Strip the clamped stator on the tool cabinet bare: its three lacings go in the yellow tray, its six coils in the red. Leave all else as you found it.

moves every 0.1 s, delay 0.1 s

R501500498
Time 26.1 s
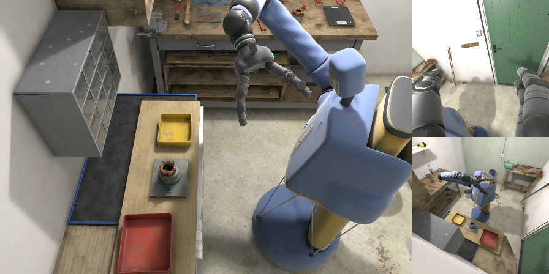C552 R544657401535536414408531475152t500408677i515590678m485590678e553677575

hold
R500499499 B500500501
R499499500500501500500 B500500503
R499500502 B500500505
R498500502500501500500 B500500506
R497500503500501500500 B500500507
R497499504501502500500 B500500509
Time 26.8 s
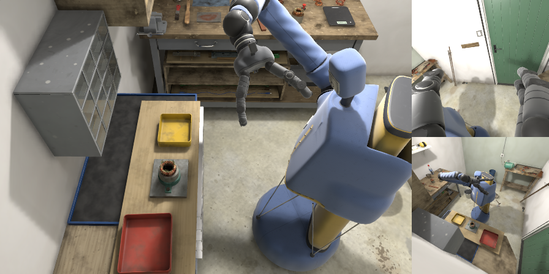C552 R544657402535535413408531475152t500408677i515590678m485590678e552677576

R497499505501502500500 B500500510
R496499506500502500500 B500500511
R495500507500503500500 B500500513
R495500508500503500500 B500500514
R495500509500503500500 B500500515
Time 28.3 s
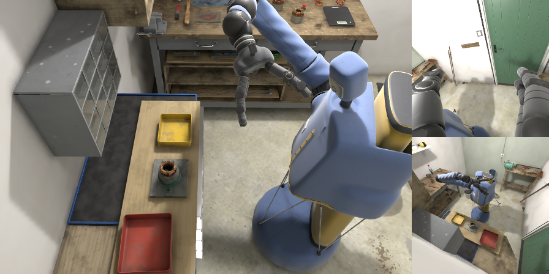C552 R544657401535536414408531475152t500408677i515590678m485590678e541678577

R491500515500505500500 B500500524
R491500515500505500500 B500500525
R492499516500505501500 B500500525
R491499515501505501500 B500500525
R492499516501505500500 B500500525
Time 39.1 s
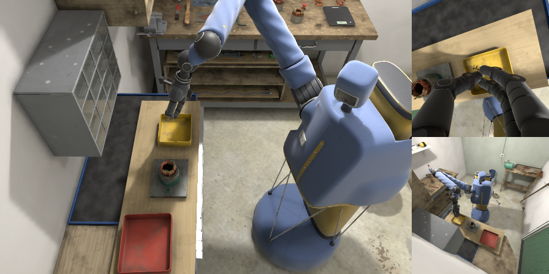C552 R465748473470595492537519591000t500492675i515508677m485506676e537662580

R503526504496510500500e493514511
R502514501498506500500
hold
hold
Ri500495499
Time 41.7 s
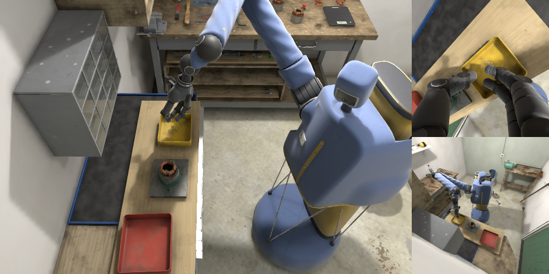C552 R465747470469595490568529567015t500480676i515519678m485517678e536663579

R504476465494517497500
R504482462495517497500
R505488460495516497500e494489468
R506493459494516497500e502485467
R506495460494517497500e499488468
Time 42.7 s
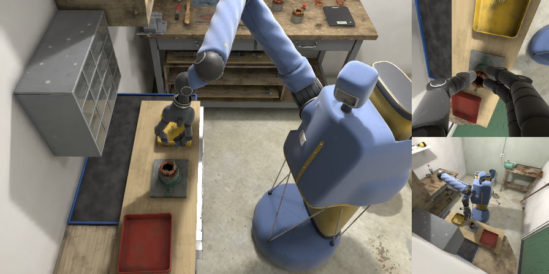C552 R469737427476596488597525505016t500480676i515519678m485518678e529653541

R505505466495514496500e486508477
R504508475496511497500
R503505487497506498500
hold
R501498499
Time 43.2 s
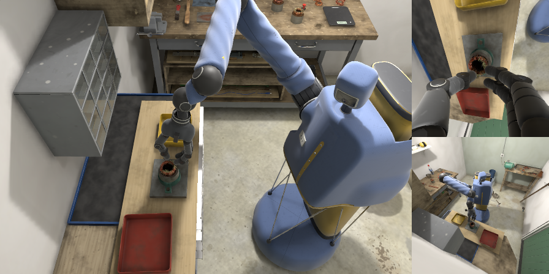C552 R470740416479597486597520487016t500480676i515519678m485518678e524655533

hold
R501500498
R501507499
R502515499t500503500i500496500m500496500
R502518499t500504500i500495500
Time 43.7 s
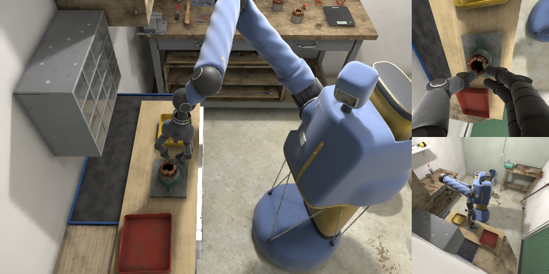C552 R470742416479597485597520487016t500480676i515519678m485518678e523656534

R501516499t500504500i500495500m500496500
R501511500t500504500i500495500m500496500
R502506500t500504500i500495500m500496500
R502503499t500504500i500495500m500496500
Rt500504500i500499500m500495500
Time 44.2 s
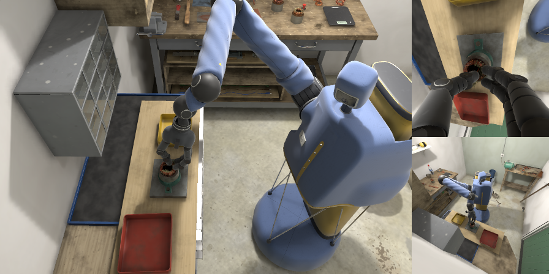C552 R470749416479597485597520487002t500487676i515511678m485511678e520660534

R501500499t500504500m500495500
Rt500499500i500498499m500501500
Rt500501499i500496499m500500499
Rt500503498i500494498m500498498
R501498499t500504498i500494498
R501497499t500504499i500494498m500497499
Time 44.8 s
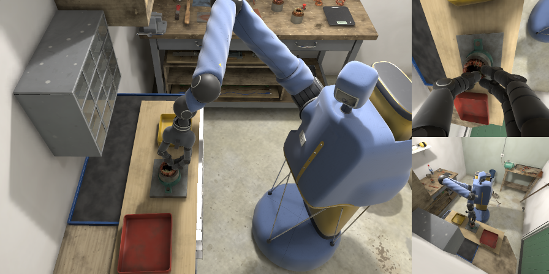C552 R470750416479597485597520487000t500491675i515510678m485507677e520660534

R501496499t500501500i500496498m500500501
R501495499t500499500i500497499m500501501
R501494499
R501493499t500501500
R501487499e506494499
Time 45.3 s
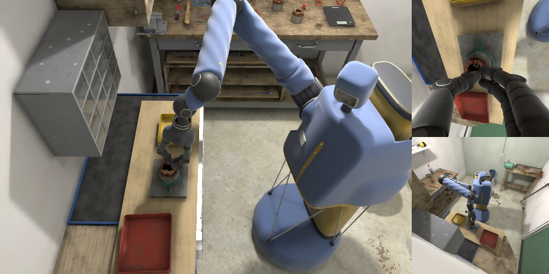C552 R470748416479597485597520487000t500490675i515509678m485507677e520659534

R502479502500500501500
R502472513501497502500
R501473527503493503500m500499500
R499481542504491504500t500502499
R499492551504490504500e515497541
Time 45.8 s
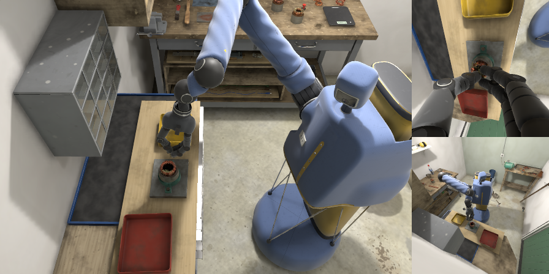C552 R470737424476596486597523494000t500490676i515508678m485507677e527654539

R498498555505489504500e515500545
R499502554505488504500e514503545
R499509552505489504500t500502499i500497499e511508544
R499517549506489504500i500498500e508512541
R500529539506489504500e502515533
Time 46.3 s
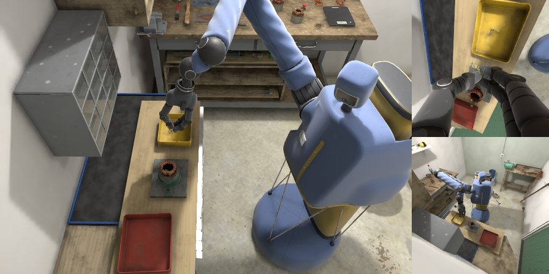C552 R468739454471595488594530516000t500491675i515508678m485507677e535655563

R500538528505490504500t500501500e496516525
R500537516504492503500
R501529506504494502500
R502516501
Rt500502499
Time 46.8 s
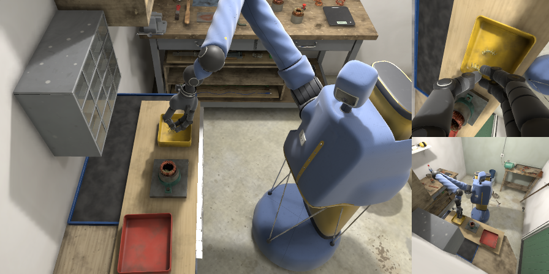C552 R468756465468594491588533533000t500491676i515508678m485507677e534662574

R502498500500500500500
hold
R501501499i500497499
R501513499
R502524500e491511504
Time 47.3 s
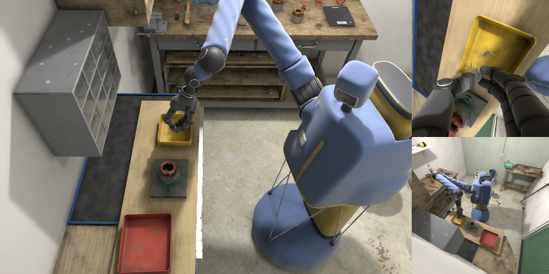C552 R468757465468594491588533533000t500491675i515508678m485507677e533663574

R502526501i500498499e491511505
R503520501e492510505
R503511500t500501500i500499500e494507504
R502504500t500499500i500501500m500501500e497505503
R501500499t500498500i500502500m500503500e498503503
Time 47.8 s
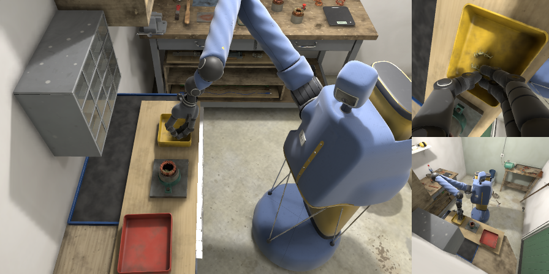C552 R468768466468594491588533533000t500491676i515508678m485507677e529667575

R501497499t500496500i500504500m500504500e499502503
R501488499t500495500i500505500m500505500e503499503
R501477498500499500500t500492501i500509500m500509501e508494502
R501465496501495500500i500507500e512489500
R501456492502492500500e514485495
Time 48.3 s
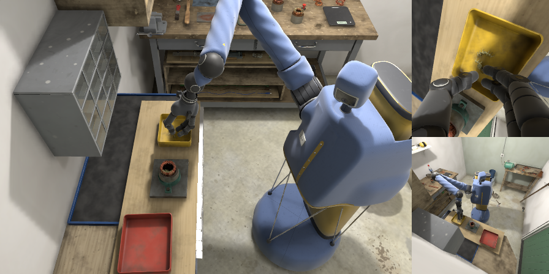C552 R468762465468594491588533534009t500483676i515516678m485514678e531665575

R501453483503490501500t500498500e512482487
R501455472503488501500m500501500e508481477
R500463461503488500500m500501500e503483469
R500473454502488500500e498486463
R500483449501488501500e493490461
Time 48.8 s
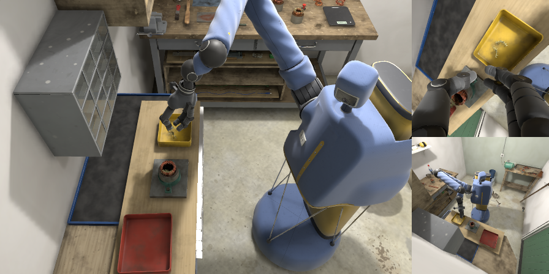C552 R468740449471595488578531555016t500480676i515519678m485518678e536653561

R500490447501488501500e490493461
R500496446501488501500e488497460
R500499446500488501500e488499461
R500500447499488501500e489501463
R501501451499489500500
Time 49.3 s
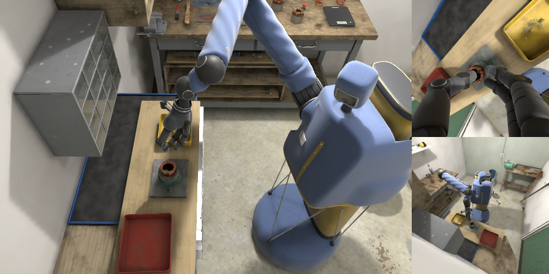C552 R467737421473595484563530571016t500480676i515519678m485518678e531650538

R501505461499491500500
R501508472499493501500
R501505486499496501500
hold
hold
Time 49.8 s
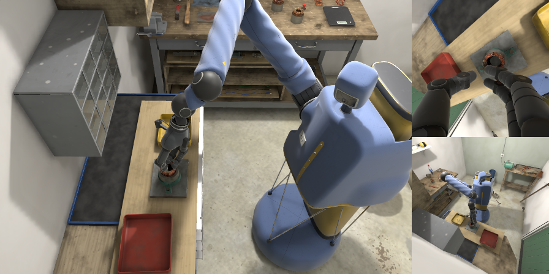C552 R467740408474595481556531577016t500480676i515519678m485518678e528652529

hold
R500509499
R500517498t500504500i500495500m500495500
R500520499i500494500
R501517499t500505500i500494500m500495500
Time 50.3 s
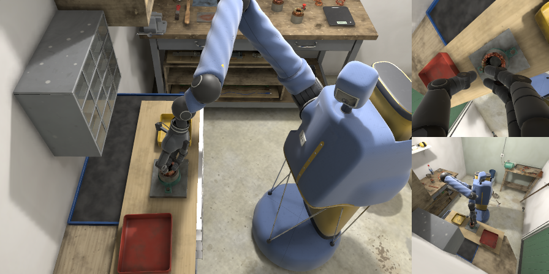C552 R466745408474595481555531577012t500482676i515516678m485516678e526654529

R502512500t500505500i500494500m500494500
R502507499t500504500i500494500m500495500e497502500
R501503499t500504500i500495499m500494499
Rt500505500
Rt500502499i500497499m500498499
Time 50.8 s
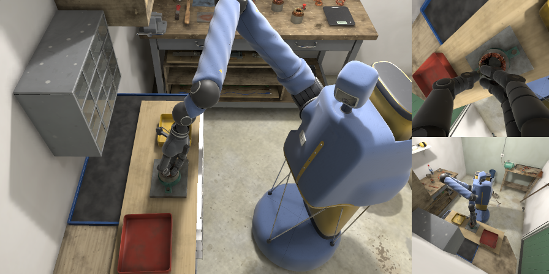C552 R466750408474595481555531577000t500489677i515508678m485508678e523655529

Rt500504498i500496498m500497499
Rt500506496i500494497m500496498
Rt500504498i500495498m500497499
Rm500499500
R502498499t500503499i500496499
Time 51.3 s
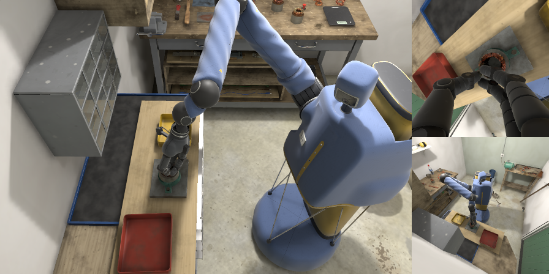C552 R466750408474595481556531577000t500490676i515508678m485505677e523655529

R502496499
R501495499m500499499
R501494499t500502499i500497499m500501500
R501493499
R502487499
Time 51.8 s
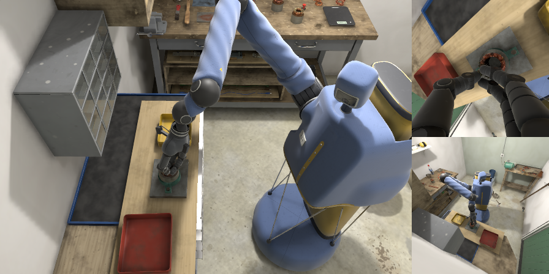C552 R466749408474595481556531577000t500490676i515508678m485506677e524655530

R502479501
R501472511502497501500
R499471525503494502500
R498480540504492503500e517491529
R497491550505490503500e516495537
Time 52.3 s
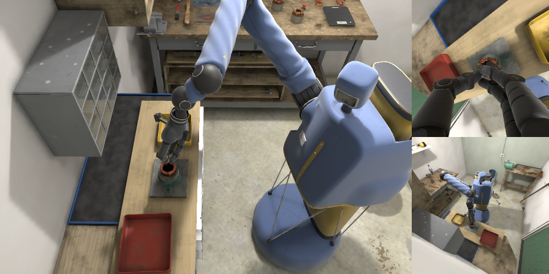C552 R466737416473595481550530581000t500490676i515507678m485506677e529651533

R496497554506489503500e515498539
R496499554506490503500m500499500e514500539
R497500554506490503500i500496499e511503540
R497502554506490503500t500503499i500496498m500498499e501513543
R497510552506490503500t500504499i500495498m500498499e497518542
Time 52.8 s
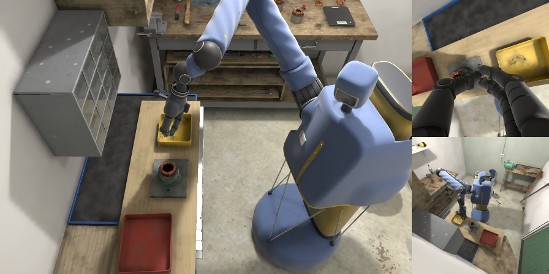C552 R464736445471595485532524592000t500490676i515507678m485506677e538650555

R496520548507490503500t500505498m500497499
R498531538507490503500t500505498i500495498
R500538526506491502500i500494498
R500537515505492502500i500495498e491513510
R501530506504494501500t500502500i500497499m500499500e492508503
